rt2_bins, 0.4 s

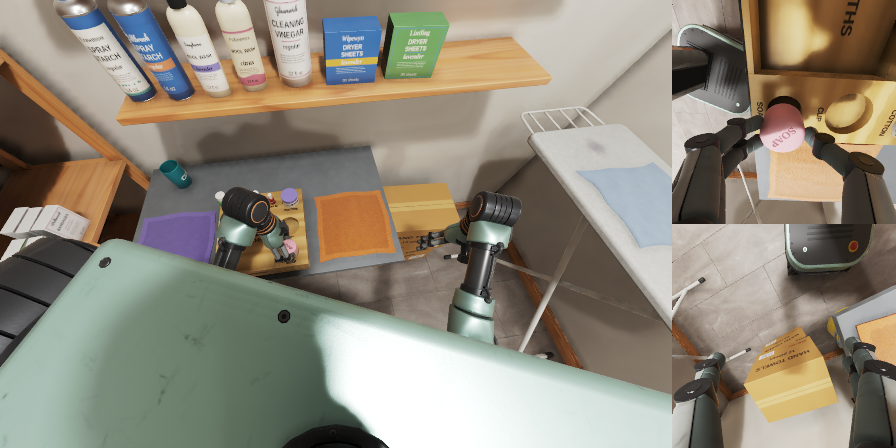R 433 -238 92, 0 0 -100, 0 100 0, 126, tips 0 -75 146, 12 74 147, -12 74 147. L 317 223 103, 7 -16 -99, 92 40 0, 41, tips 0 29 145, 12 -29 146, -12 -29 146. Base. Camera 114 17 728, 44 12 -89, 26 -97 0

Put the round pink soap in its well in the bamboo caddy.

0 128 128 128 128 128 128 0 128 128 128 128 128 128 128 128 128 128 129 110 128 128 128 202 128 128 128 128 128 128 128 128 128 128 128 128
